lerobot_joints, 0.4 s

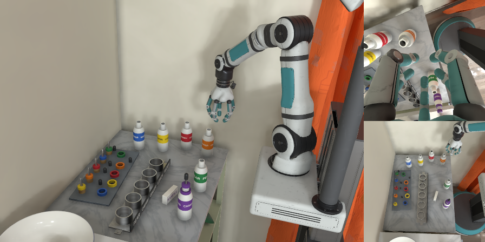R joints 45 8 119 0 53 -152, 367 -310 246, 0 0 -100, -29 96 0, 44, tips 0 -30 147, 29 -10 147, 18 24 147, -18 25 147, -29 -10 147. Torso joints 757. Base. Camera 139 1166 995, 23 -85 -46, -96 -28 4
{"j1.pos": 45.4, "j2.pos": 8.1, "j3.pos": 118.6, "j4.pos": 0.0, "j5.pos": 53.3, "j6.pos": -152.2, "grip.pos": 28, "thumb_x.pos": 0.0, "thumb_y.pos": -30.3, "thumb_z.pos": 146.9, "index_x.pos": 29.1, "index_y.pos": -9.6, "index_z.pos": 146.6, "middle_x.pos": 17.8, "middle_y.pos": 24.2, "middle_z.pos": 146.8, "ring_x.pos": -17.6, "ring_y.pos": 24.5, "ring_z.pos": 146.6, "little_x.pos": -29.1, "little_y.pos": -9.6, "little_z.pos": 146.6, "t1.pos": 756.6, "forward.pos": 0.0, "left.pos": 0.0, "turn_left.pos": 0.0}

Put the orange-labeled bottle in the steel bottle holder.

{"j1.pos": 44.9, "j2.pos": 14.1, "j3.pos": 113.7, "j4.pos": 0.0, "j5.pos": 52.2, "j6.pos": -138.7, "grip.pos": 28, "thumb_x.pos": 0.0, "thumb_y.pos": -30.2, "thumb_z.pos": 147.2, "index_x.pos": 29.4, "index_y.pos": -9.8, "index_z.pos": 146.7, "middle_x.pos": 18.0, "middle_y.pos": 24.6, "middle_z.pos": 146.9, "ring_x.pos": -17.1, "ring_y.pos": 24.4, "ring_z.pos": 147.0, "little_x.pos": -29.4, "little_y.pos": -9.8, "little_z.pos": 146.7, "t1.pos": 756.6, "forward.pos": 0.1, "left.pos": 0.1, "turn_left.pos": 0.0}
